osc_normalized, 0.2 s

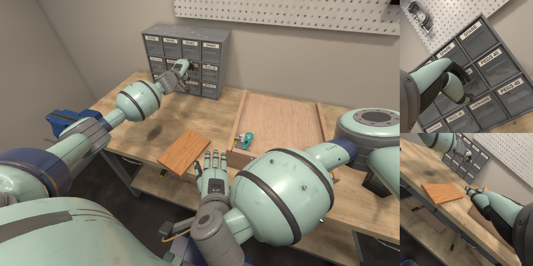R 299 62 102, 21 5 -98, 95 21 21, 30, tips 56 104 74, 27 144 96, 4 153 102, -17 145 97. L 808 319 150, 72 0 -69, -69 0 -72, 32, tips 15 -24 124, 24 -70 126, 6 -71 126, -10 -40 66. Camera 121 26 535, 63 22 -74, 33 -94 0

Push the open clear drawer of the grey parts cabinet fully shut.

[0.000, 0.000, 0.000, 0.000, 0.000, 0.000, 0.40, 0.000, 0.000, 0.000, 0.000, 0.000, 0.000, 0.000, 0.000, 0.000, 0.000, 0.000, 0.000, 0.003, -0.002, 0.002, 0.000, 0.000, 0.000, 0.40, 0.000, 0.000, 0.000, -0.006, 0.006, -0.006, 0.000, 0.004, -0.008, 0.000, 0.000, 0.000]
